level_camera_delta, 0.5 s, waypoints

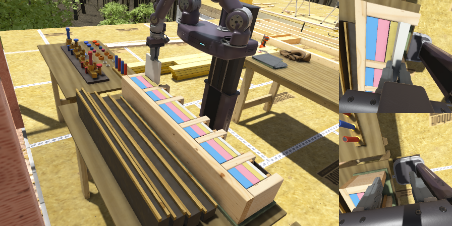R -33 522 1640, 0 100 0, 84 0 54, 58. L -36 537 1385, -1 100 0, 84 0 54, 16. Base. Camera 841, 5 55 83, 100 -10 0

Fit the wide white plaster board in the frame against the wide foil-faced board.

R500500500 L499583498501500500493 B500500500
